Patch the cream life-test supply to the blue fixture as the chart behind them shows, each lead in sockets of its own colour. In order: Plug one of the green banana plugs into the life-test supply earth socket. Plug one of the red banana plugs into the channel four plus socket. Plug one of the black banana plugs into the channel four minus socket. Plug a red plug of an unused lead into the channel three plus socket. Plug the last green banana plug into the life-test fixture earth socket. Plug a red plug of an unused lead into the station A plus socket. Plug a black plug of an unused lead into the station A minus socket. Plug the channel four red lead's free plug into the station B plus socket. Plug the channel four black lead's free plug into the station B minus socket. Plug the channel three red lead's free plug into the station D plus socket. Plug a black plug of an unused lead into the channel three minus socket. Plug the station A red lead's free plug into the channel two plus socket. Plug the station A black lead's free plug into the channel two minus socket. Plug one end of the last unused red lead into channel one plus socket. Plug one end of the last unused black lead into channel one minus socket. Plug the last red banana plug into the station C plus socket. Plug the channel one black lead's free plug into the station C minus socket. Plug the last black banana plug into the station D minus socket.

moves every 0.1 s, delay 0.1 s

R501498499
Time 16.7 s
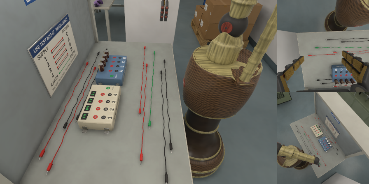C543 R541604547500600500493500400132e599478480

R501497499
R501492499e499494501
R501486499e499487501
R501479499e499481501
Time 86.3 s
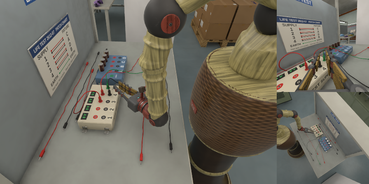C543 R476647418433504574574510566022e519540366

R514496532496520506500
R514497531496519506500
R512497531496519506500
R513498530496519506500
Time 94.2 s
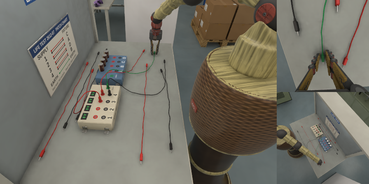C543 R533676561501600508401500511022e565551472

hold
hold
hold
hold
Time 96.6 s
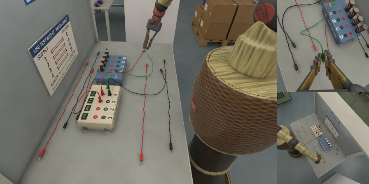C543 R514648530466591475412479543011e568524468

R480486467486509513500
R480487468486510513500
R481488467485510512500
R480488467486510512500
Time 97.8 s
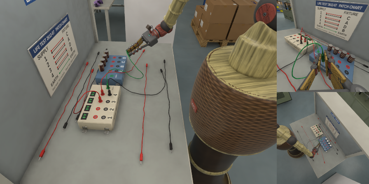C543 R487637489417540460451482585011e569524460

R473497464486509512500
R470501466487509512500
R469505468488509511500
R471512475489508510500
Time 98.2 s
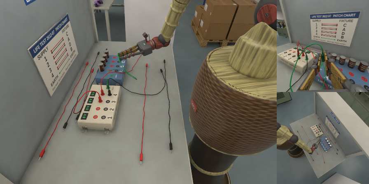C543 R475637475408519466464492593011e563531455

R474518482491507508500
R481522491495505505500
R487521496
R492516499
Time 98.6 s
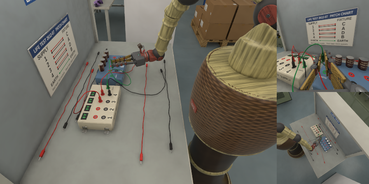C543 R464645469404506472472499596011e555544452

R495511499
R499505499500500500500e500511496
hold
R501498499
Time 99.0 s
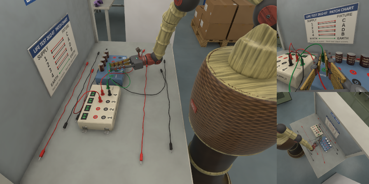C543 R462650469404506472472499596011e554551451

hold
hold
hold
hold
R501503501
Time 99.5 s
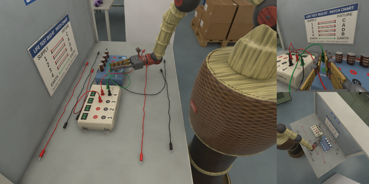C543 R462650469404506472472499596011e554551451

R501508503
R501509502
R501507500
R501505499501501500500
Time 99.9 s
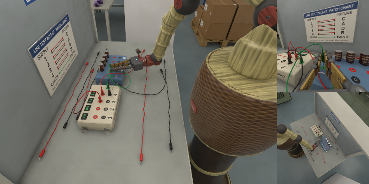C543 R462653470404506472472499596011e554555451

R501504499
R501502499
R501502500
R501502500
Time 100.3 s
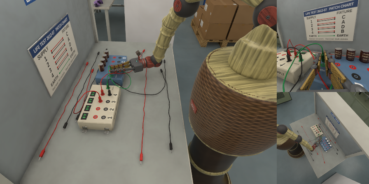C543 R462656470404506473473499596011e554557451

R501503499
hold
hold
hold
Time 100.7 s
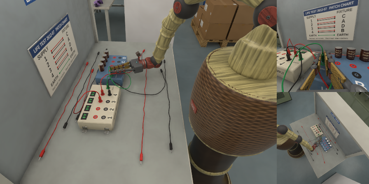C543 R462657469404506473472499596011e554558451

R501502499
R501505499500500499500
R501508499
R501508498501500498500
R501509498
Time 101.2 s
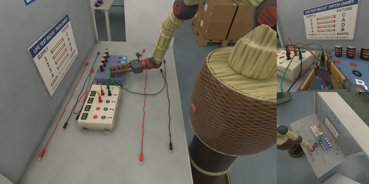C543 R462659470404506472472499596011e554560451

R501511498501500497500
R501512498
R501513497501501496500
R501513497
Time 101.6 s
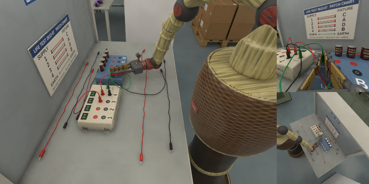C543 R462660470404506472471498596011e553562452

R501512497
R501508498500501496500
R501504499500501497500
R501500499500500499500
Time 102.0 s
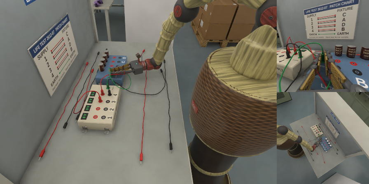C543 R462660469404506472472498596011e553562451

R501497499
R501497499500501500500
R501497499
hold
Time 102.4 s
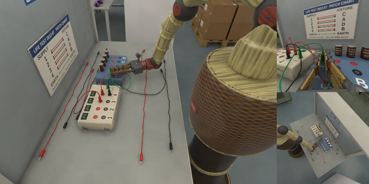C543 R462660470404506472472499596011e553561451

hold
R501501499501500499500
R501505498501500498500
R501509498501500497500
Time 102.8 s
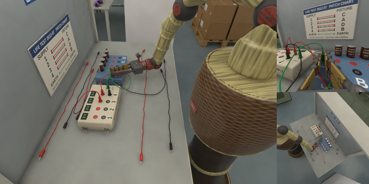C543 R462660470404506473472499596011e553561451

R501513498501500496500
R501515497501500495500
R502518497501501495500
R502520497501501494500
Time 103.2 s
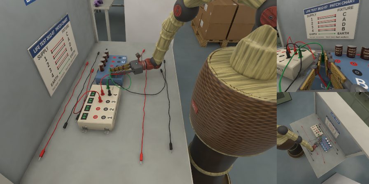C543 R462660469404507472471498596011e553562452

R502521496501501493500
R501521496
R502520496
R501512497500501496500
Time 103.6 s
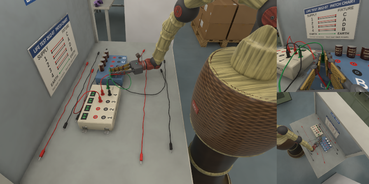C543 R462660469404506472471497596011e553563452

R501504498499501498500
R501499499499501498500
R501497499499501499500
R501497499
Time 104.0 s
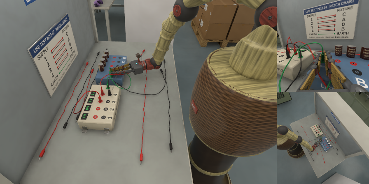C543 R462660470404506472472499596011e553561452

hold
R501497499
hold
hold
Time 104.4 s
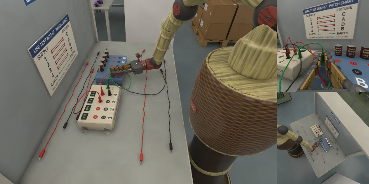C543 R462660470404507473473499596011e553560452

R501495499500500501500
R501493500
R501490500500500502500
R501488500
R500489500
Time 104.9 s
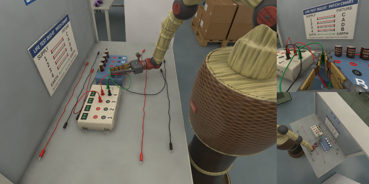C543 R462659470404507473473499596011e553559452

R500491500
R501492499
R501491499
R501487498500499499500
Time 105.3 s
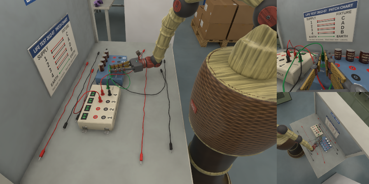C543 R462655470404505473473499596011e553557452

R502483498
R501486499
R501494499500500500500
hold
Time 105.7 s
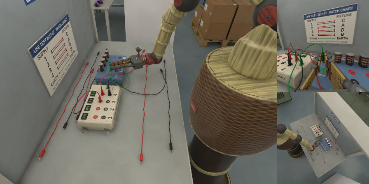C543 R462650470404506472472499596011e553551452

R501498499
hold
hold
hold
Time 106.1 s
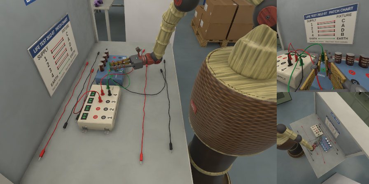C543 R462650470404506473472499596011e553551451

R505499499
R508500500
R512501500
R513502500
R514504500
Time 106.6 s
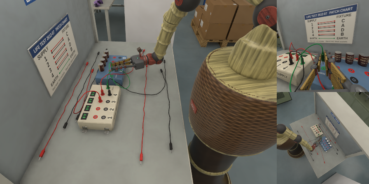C543 R464650470404506472472499596011e555551452

R512507499
R508508499
R504507498
R499503498
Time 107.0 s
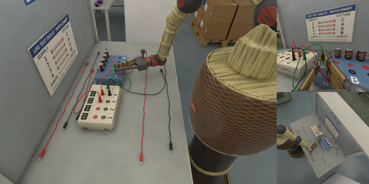C543 R469654470404506472472499596011e557554453

R495501498
R491499499
R490499499
R490498499
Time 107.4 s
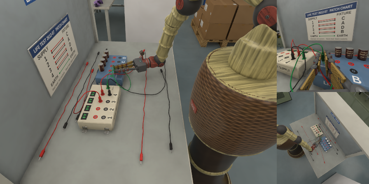C543 R467655470404506472472499596011e556555453

R491498498
R494497499e497505495
R497498500
hold
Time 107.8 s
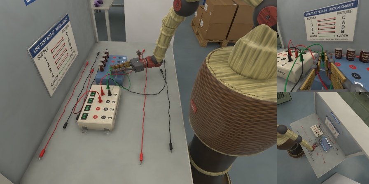C543 R463655469404506472472499596011e554556452

hold
hold
R500498499
hold
hold
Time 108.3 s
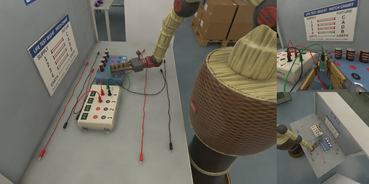C543 R463656470404506472472499596011e554557451

hold
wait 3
R501500499
R501502499
R501503499
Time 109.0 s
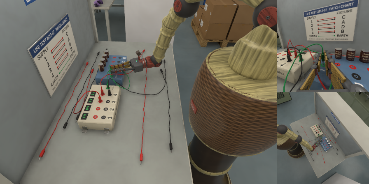C543 R462656469404506472472499596011e554557451

R501502499500500499500
R501501499
R501500498
hold
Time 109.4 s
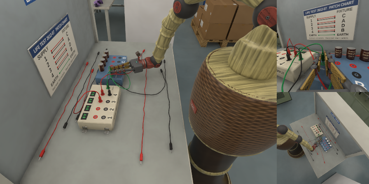C543 R462657470404507472472499596011e554558451

hold
R502502499
R502505499500500499500
R502508498
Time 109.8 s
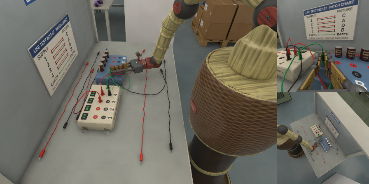C543 R462658470404507472472499596011e554559451

R502508498501500498500
R502509498
R502509498501500497500
R502509498
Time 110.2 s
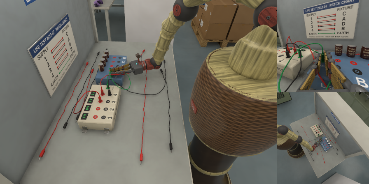C543 R462661469404507472472498596011e553561451

R502511497
hold
R502510497
R502506498
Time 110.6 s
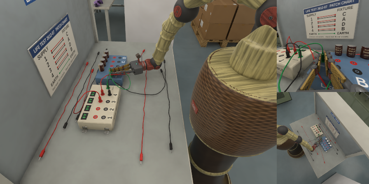C543 R462661469404506472472498596011e553563451

R502502498500500498500
R502499499500500499500
R502496499500501500500
hold
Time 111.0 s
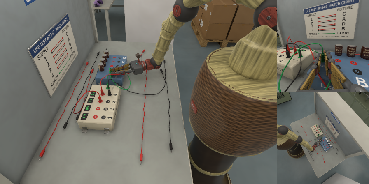C543 R462661470404506472472498596011e553562451

R502495499500500500500
hold
hold
R502495499500500500511
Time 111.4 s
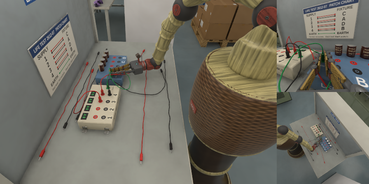C543 R462661469404507473472499596011e554561451

hold
hold
hold
hold
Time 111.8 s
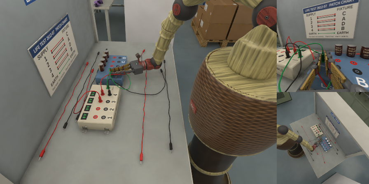C543 R462660469404507473473498596013e554560451

R501498500
R501499500
R507498502
R516496504
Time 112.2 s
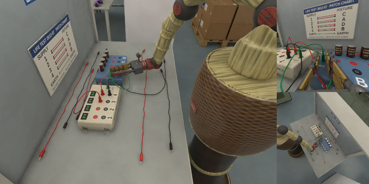C543 R463660469404507472472499596022e554560451

R527493507
R534490507500499500500
R534485506505496497500
R529481505510493493500
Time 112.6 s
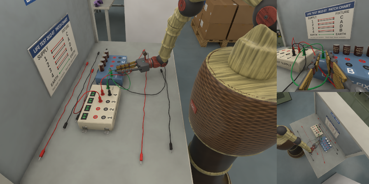C543 R472658472404507472472499596022e560557454

R523478505512491491500
R520479504513490490500
R518481507513489489500
R518484511513489489500
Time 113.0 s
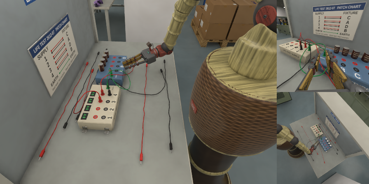C543 R484650475410526464460486591022e566541457

R517488515513490489500
R516492517513490489500
R515494518513490490500
R514496519513490490500
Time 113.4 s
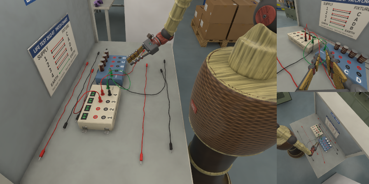C543 R491646481421546459445478581022e568527457

R514497519514490489500
R513498519514490489500
R513499519513490489500
R513501518513490489500
